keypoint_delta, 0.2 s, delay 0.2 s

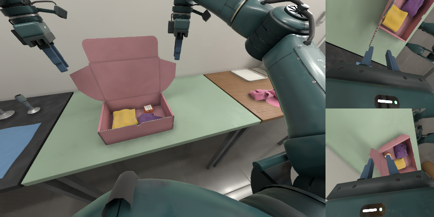R 60 141 499, -5 100 -1, -1 -1 -100, 36. L -350 143 383, 12 99 3, 51 -3 -86, 36. Base. Head -16 42. Camera 1235, 0 67 74, 100 0 0

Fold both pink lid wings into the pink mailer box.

R496519536467498492498500497 L473524528524494505551491517
